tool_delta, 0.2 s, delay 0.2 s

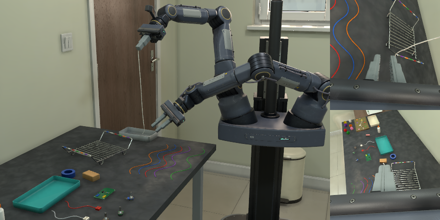R -106 216 1717, -51 56 -65, -79 -1 62, 0. L -44 562 1706, -77 58 -27, -62 -58 52, 18. Camera 677, 0 27 96, 100 1 0

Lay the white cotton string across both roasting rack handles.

R492560492500500500500 L521451444485486522538
